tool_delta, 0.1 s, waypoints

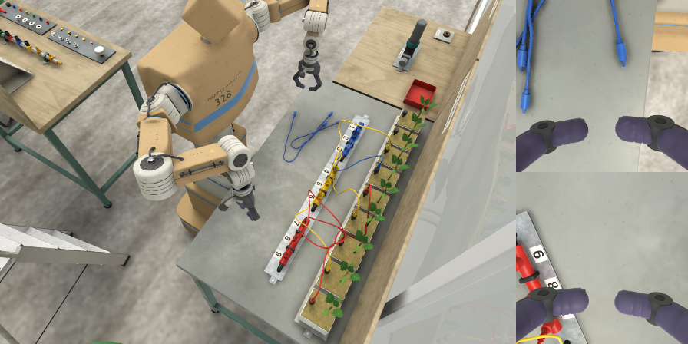R -38 1043 486, 6 100 -4, -62 7 78, 18, tips 0 -18 130, 0 17 130. L 212 1108 1101, 0 99 -13, -90 6 43, 19, tips 0 18 130, 0 -17 130. Base. Camera 2083, 0 85 52, 100 0 0

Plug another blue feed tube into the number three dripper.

R497501499500499501501t500500500i500500500 L497499501500500500499t500500500i500500500 B494485498
